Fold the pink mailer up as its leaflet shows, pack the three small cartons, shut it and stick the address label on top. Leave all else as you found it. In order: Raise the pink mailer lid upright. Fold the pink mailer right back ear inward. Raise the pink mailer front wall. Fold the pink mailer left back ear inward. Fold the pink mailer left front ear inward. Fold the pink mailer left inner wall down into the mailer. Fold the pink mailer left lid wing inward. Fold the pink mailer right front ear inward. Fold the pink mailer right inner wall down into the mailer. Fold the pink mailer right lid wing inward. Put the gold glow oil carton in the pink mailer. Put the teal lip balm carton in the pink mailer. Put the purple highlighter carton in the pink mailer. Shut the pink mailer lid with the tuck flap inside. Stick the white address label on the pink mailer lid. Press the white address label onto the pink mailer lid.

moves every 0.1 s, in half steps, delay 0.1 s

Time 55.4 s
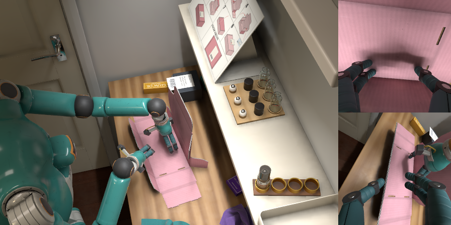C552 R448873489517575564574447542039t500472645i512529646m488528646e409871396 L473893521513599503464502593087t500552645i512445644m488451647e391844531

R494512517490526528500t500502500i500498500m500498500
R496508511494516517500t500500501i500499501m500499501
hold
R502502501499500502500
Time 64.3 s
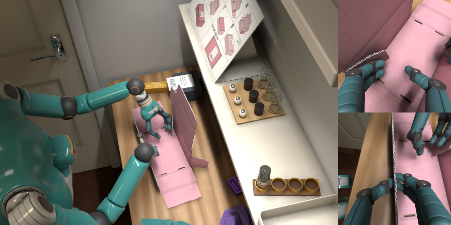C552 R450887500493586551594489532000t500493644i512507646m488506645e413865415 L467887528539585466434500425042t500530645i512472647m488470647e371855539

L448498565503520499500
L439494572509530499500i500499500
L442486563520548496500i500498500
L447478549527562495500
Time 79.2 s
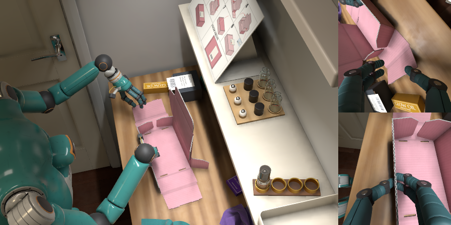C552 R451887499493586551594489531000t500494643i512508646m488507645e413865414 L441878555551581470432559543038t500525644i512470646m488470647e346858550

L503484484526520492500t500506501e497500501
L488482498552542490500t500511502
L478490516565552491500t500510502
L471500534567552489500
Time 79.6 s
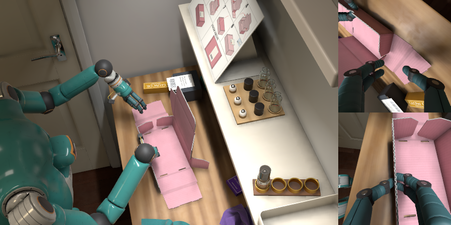C552 R451887499493586551594489531000t500494643i512508646m488507645e413865414 L441875552551584481445549568040t500527645i512470646m488470647e346858550

L463516572569554490500
L456528603569554490500
L462534605567554491500e419470531
L473538586568552492500i500501500m500501500
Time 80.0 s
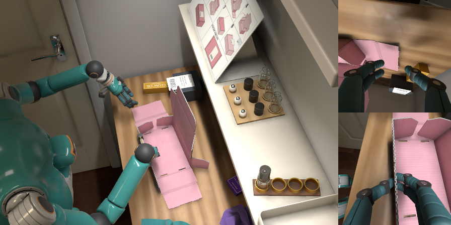C552 R451887499493586551594489531000t500494643i512508646m488507645e413865415 L432878569554584504481507598043t500531646i512470646m488470647e332851559

L493538552569552490500
L507534522569554490500
L522530499569554490500
L529528489565550491500
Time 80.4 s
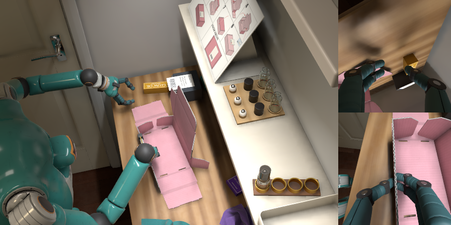C552 R451887499493586551594489531000t500494643i512508646m488507645e413866415 L432885578565573522518458589043t500531646i512471646m488470647e320847561

L520520490540530495500e495508490
Le499508491
hold
L501504503498500499500
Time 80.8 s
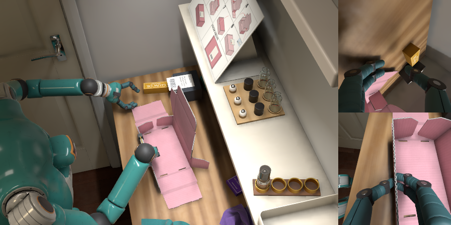C552 R451887499493586551594489531000t500494643i512508646m488507645e413865415 L435887576572564526531437571043t500531646i512471646m488470647e318848560

hold
hold
L494502513471478505500
L487502521444456510500
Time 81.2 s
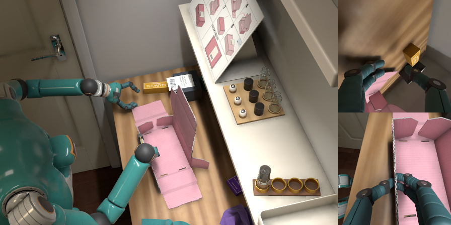C552 R451887499493586551594489531000t500494643i512508646m488507645e413865415 L435888577572565525530439573043t500531646i512471646m488470647e318848560

L488502517433448511500
L492502512431446510500e534512495
L499498508429446509500e542514493
L506494502431448510500e548510495
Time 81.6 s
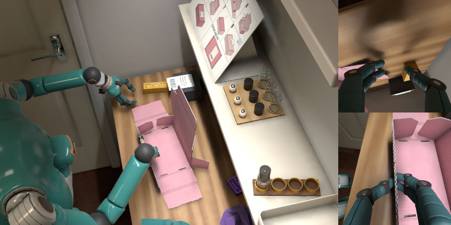C552 R451887499493586551594489531000t500494643i512508646m488507645e413865415 L432888579559580514498484599043t500531646i512471646m488471647e323849560

L512494489430448512500
L519494475433448511500t500501500i500499500m500499500
L525494464433448511500
L528496463431448510500
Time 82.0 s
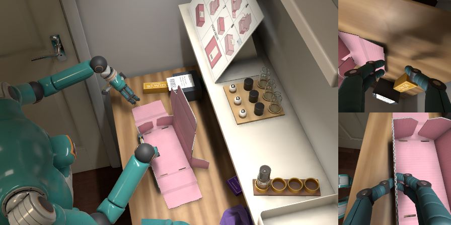C552 R451887499493586551594489531000t500494643i512508646m488507645e413865415 L434886575551585492461532586043t500531646i512470646m488470647e334852559

L525500471431446510500
L521506482437450510500
L513520492459468507500
L507530498484488503500
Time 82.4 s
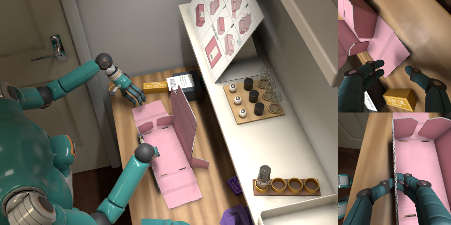C552 R451887499493586551594489531000t500494643i512508646m488507645e413865415 L439886569553580471433560544044t500531646i512470646m488470647e343855554

L502524501496498501500
hold
hold
hold
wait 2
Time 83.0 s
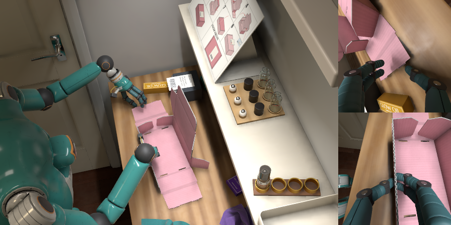C552 R451887499493586551594489531000t500494643i512508646m488507645e413865415 L440889568553579469432561540044t500531646i512470646m488470647e344856553

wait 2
L509506503
L518508502500502500500
L518506496
R497528503497500503500 L512504489
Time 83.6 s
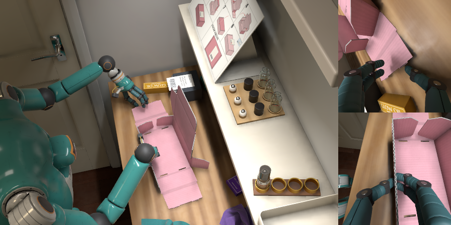C552 R451887499493586551594489531000t500494643i512508646m488507645e413865415 L442889568553579469433561541044t500531645i512470646m488470647e345856553

L508504488
L506504489
L504502493
L503498497
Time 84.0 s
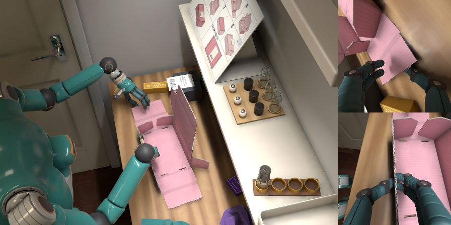C552 R451887499493586551594489531000t500494643i512508646m488507645e413865415 L443889566553579469433561541044t500531645i512470646m488470647e346856552

L503494497
L504488495
L504484493e506502496
L505482491
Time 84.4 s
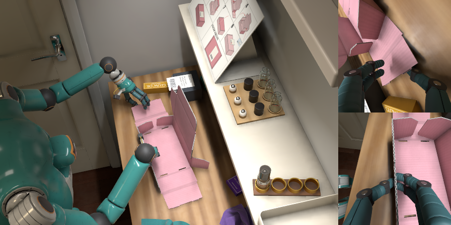C552 R451887499493586551594489531000t500494643i512508646m488507645e413865415 L443887565553579469433561541045t500532646i512470646m488470647e346856552

L506482489
L506480487
L510482484
L510486482
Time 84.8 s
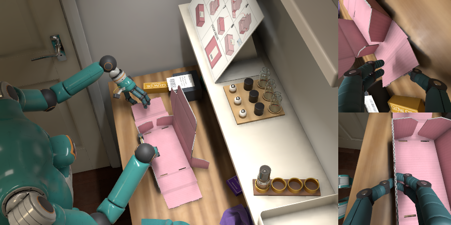C552 R451887499493586551594489531000t500494643i512508646m488507645e413865415 L444883562553579469433561541045t500532646i512470646m488470647e347856551

L506494489
L503498497
hold
Lt500499499
L502502501
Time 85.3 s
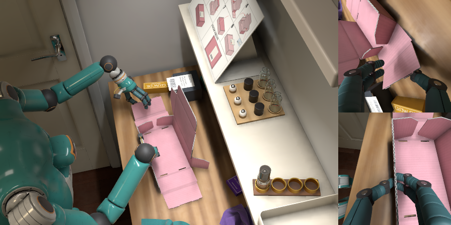C552 R451887499493586551594489531000t500494643i512508646m488507645e413865415 L445881560553579469433561541045t500532646i512470646m488470647e348856551

L504496493t500498500
L508490484
L510488478
L508488484
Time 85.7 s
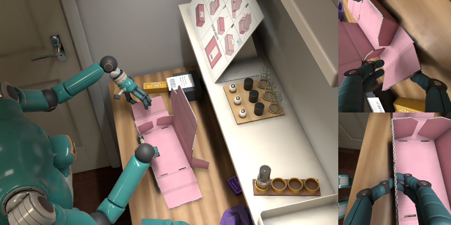C552 R451887499493586551594489531000t500494643i512508646m488507645e413865415 L446879557553579469433561541045t500532646i512470646m488470647e349857551

L493490521502502501500
L473494559509508499500
L444506578531524496500
L426518574553542493500
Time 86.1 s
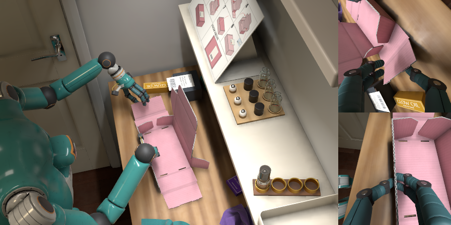C552 R451887499493586551594489531000t500494643i512508646m488507645e413865415 L442877563552580471435559548044t500531646i512470646m488470647e347855553

L439520561565550491500
L467516546567552489500e445488517
L490516537569552490500t500501500e460490512
L500516530569554490500t500501500i500501500m500501500e464488511
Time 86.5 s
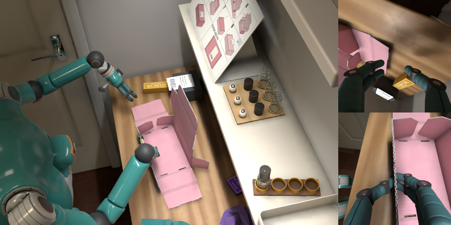C552 R451887499493586551594489531000t500494643i512508646m488507645e413865415 L431881576551585493464529589043t500530646i512470646m488470647e333851559

L505516521567552489500t500500499e464490507
L506520513567552489500t500499500e463494502
L509522503567552489500
L512522496567552489500m500501499
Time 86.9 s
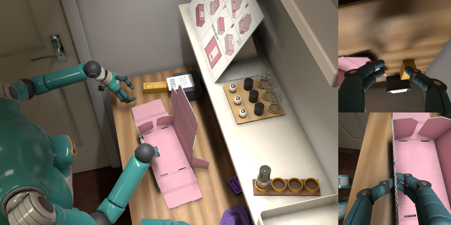C552 R451887499493586551594489531000t500494643i512508646m488507645e413865415 L432884580559579514502481598043t500530645i512471646m488470647e325849561

L517522487567552489500m500501500
L519520483563548490500
L513514487540530495500
L506506496
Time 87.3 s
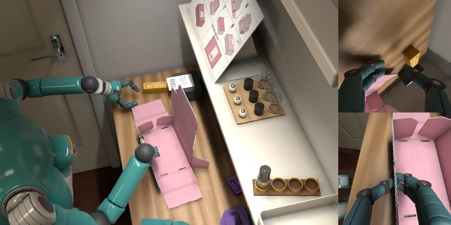C552 R451887499493586551594489531000t500494643i512508646m488507645e413865415 L435888577572565525530438573041t500530646i512471646m488472647e319848560

L502504501500502500500m500499500
hold
hold
L490498511471476505500e506506496
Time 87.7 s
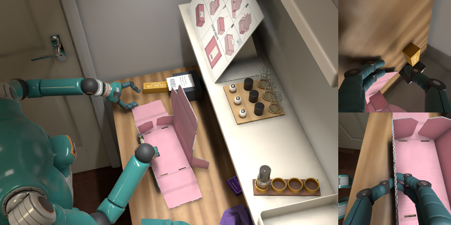C552 R451887499493586551594489531000t500494643i512508646m488507645e413865415 L436888577573564525532437571042t500530645i512471646m488472647e319848560

L479494518442454510500t500501500m500499500e514508496
L482490515430446512500e523506500
L488492511428446511500e532506500
L497490509428446511500e540506499
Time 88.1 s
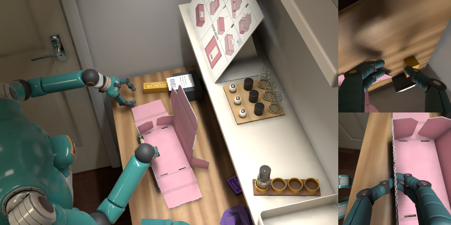C552 R451887499493586551594489531000t500494643i512508646m488507645e413865415 L432886579561577517508472596043t500531645i512471646m488471647e321849560

L502494505430446512500i500499500m500499500
L513494500430446512500
L521498495430446512500
L531500477430446512500
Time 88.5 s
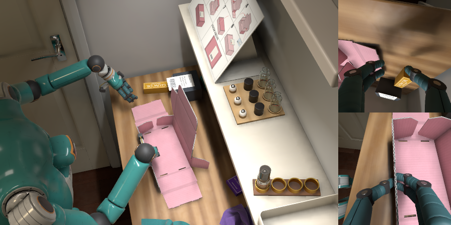C552 R451887499493586551594489531000t500494643i512508646m488507645e413865415 L432885579552585496469523592043t500531645i512470646m488470647e331851559

L538502462433448511500t500501500
L538506462433448511500
L531512472439454511500
L520524486462472506500
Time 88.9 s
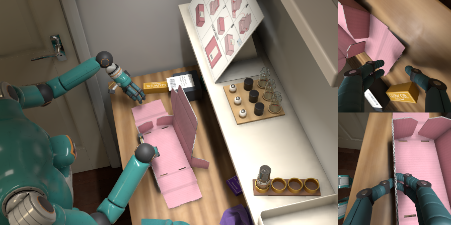C552 R451887499493586551594489531000t500494643i512508646m488507645e413865415 L440885571551581473437557553044t500531645i512470646m488470647e343853556

L513532492
L508526488
L507514486502500501500
L507504486
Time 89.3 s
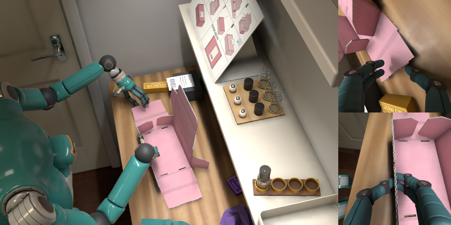C552 R451887499493586551594489531000t500494643i512508646m488507645e413865415 L442889568553579468433561541044t500532645i512470646m488470647e347856553

L506504487
L504502493
L503498497
L503494497
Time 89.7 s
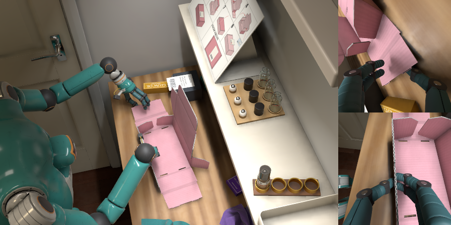C552 R451887499493586551594489531000t500494643i512508646m488507645e413865415 L443889565553579469433561541044t500532645i512470646m488470647e347856551

L503490497
L504484495
L505482491
L506480487
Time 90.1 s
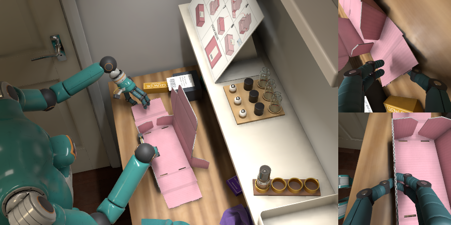C552 R451887499493586551594489531000t500494643i512508646m488507645e413865415 L443886564553579469433561542045t500532645i512470646m488470647e347856552

L507480486e508504494
L508482484
L508486482
L508492490t500499500
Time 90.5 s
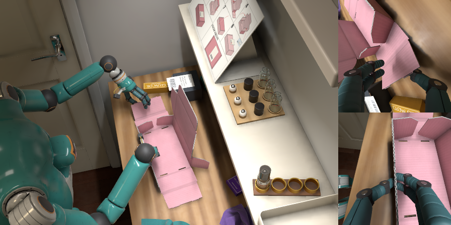C552 R451887499493586551594489531000t500494643i512508646m488507645e413865415 L445882561552579469433561542045t500532645i512470646m488470647e348857551

L505498498
hold
hold
L508486484498496495500t500501500i500498500m500498500
L515468463494494492500t500502500i500497500m500497500
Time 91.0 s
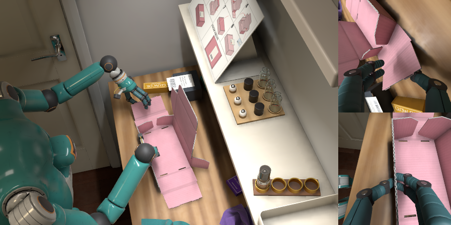C552 R451887499493586551594489531000t500494643i512508646m488507645e413865415 L445881560552579469433561542045t500532645i512470646m488470647e349857551

L519462451493494489500
L519466450491494489500t500502500i500497500m500497500
L518472449491494489500i500498500
L518476447493494491500
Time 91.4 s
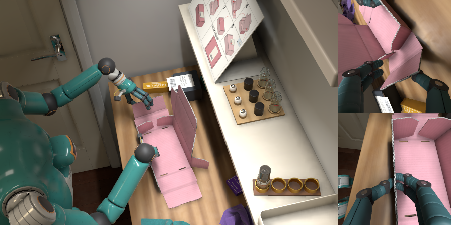C552 R450887499493586551594489531000t500494643i512507645m488507645e413865415 L448873551560574468436568536051t500535646i512467646m488467647e349859547

L521482446
L518488453t500499500i500501500m500501500
L504488499
L487486549e492490516
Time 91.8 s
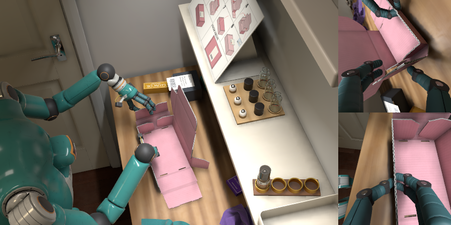C552 R451887499493586551594489531000t500494643i512507645m488507645e413865415 L452868540563570468438571532052t500536645i512466646m488466647e351862543

L476488576t500495500i500503500m500503500e485486526
L469494583503502499500t500494499i500504499m500504499
L459508587515510499500t500494499i500504499m500505499
L447516592530520498500t500501500i500499500m500499500
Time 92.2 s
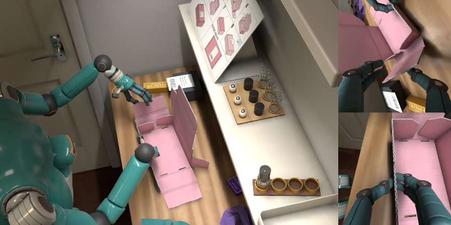C552 R451887499493586551594489531000t500494643i512507645m488507645e413865415 L447866552564570468438571533046t500532645i512469646m488469647e348859548

L435532592548534495500i500498501
L430546586563542494500t500502501i500499501m500498501e429482528
L451546563570546494500
L478538539570548494500m500501500
